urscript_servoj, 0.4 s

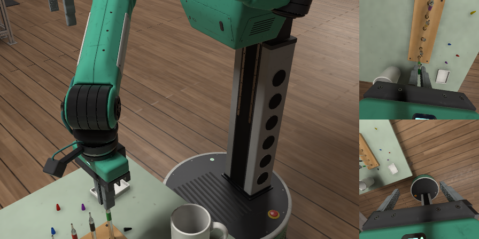R joints 109 14 -89 85 -72 97 -108, 579 12 386, 0 0 -100, 0 -100 0, 110. L joints 104 -21 122 83 72 65 136, 664 386 141, 1 1 -100, 17 -98 0, 8. Torso joints 657. Camera 828 891 675, -45 -69 -56, -84 55 0
servoj([1.8985, 0.2516, -1.5489, 1.4843, -1.2642, 1.6983, -1.8859]) # right
rq_move(0) # right
servoj([1.8183, -0.3679, 2.1355, 1.4408, 1.2609, 1.1347, 2.3765]) # left
rq_move(236) # left
set_torso([0.657])

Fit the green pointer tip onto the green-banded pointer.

servoj([1.8111, -0.3649, 2.1369, 1.4372, 1.2649, 1.1298, 2.3752]) # left
rq_move(255) # left
